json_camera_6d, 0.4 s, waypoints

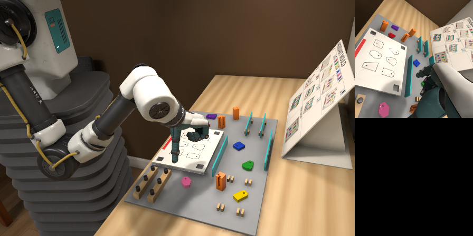R 32 77 720, 12 85 50, 64 -46 62, 72, tips 15 -12 123, 15 105 124, 6 44 74, -10 40 66, -21 38 60. Base. Camera 559, -10 -87 -49
{"arm": {"position": [0.032, 0.077, 0.720], "rotation": [-0.760, -0.246, 0.602, 0.638, -0.458, 0.619], "gripper": 0.072, "thumb": [0.015, -0.012, 0.123], "index": [0.015, 0.105, 0.124], "middle": [0.006, 0.044, 0.074], "ring": [-0.010, 0.040, 0.066], "little": [-0.021, 0.038, 0.060]}, "base": [0.000, 0.000, 0.000]}

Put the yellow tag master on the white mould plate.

{"arm": {"position": [0.028, 0.077, 0.719], "rotation": [-0.773, -0.242, 0.586, 0.625, -0.443, 0.643], "gripper": 0.072, "thumb": [0.015, -0.012, 0.123], "index": [0.015, 0.106, 0.124], "middle": [0.006, 0.043, 0.075], "ring": [-0.010, 0.040, 0.066], "little": [-0.021, 0.039, 0.060]}, "base": [0.000, 0.000, 0.000]}
